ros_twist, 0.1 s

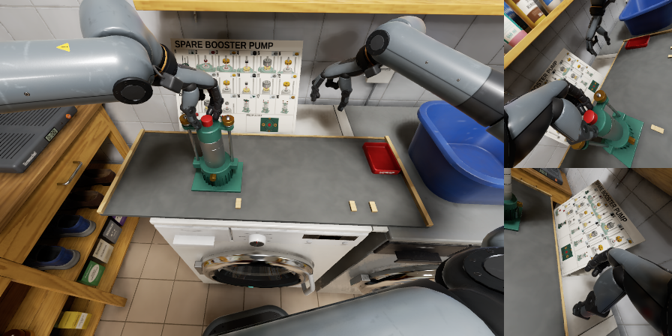R 623 -355 165, 0 -1 -100, 81 58 -1, 67, tips 16 5 124, 27 88 125, 6 89 125, -13 41 67. L 525 6 237, -1 0 -100, -67 75 1, 31, tips 16 -23 123, 26 -71 125, 6 -71 124, -13 -41 66. Base. Head -12 52. Camera 124 -15 546, 61 -13 -78, -21 -98 0

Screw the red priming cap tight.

right_twist: {linear: {x: 0.000, y: 0.000, z: 0.000}, angular: {x: 0.00, y: 0.00, z: 0.00}}
right_gripper: {position: 0.068}
right_thumb: {thumb_x: 0.000, thumb_y: 0.000, thumb_z: 0.000}
right_index: {index_x: 0.000, index_y: 0.000, index_z: 0.000}
right_middle: {middle_x: 0.000, middle_y: 0.000, middle_z: 0.000}
right_ring: {ring_x: 0.000, ring_y: 0.000, ring_z: 0.000}
left_twist: {linear: {x: 0.001, y: -0.004, z: 0.000}, angular: {x: 0.01, y: 0.02, z: 1.72}}
left_gripper: {position: 0.031}
left_thumb: {thumb_x: 0.000, thumb_y: 0.000, thumb_z: 0.000}
left_index: {index_x: 0.000, index_y: 0.000, index_z: 0.000}
left_middle: {middle_x: 0.000, middle_y: 0.000, middle_z: 0.000}
left_ring: {ring_x: 0.000, ring_y: 0.000, ring_z: 0.000}
cmd_vel: {linear: {x: 0.000, y: 0.000}, angular: {z: 0.00}}
head: {pan: 0.00, tilt: 0.00}
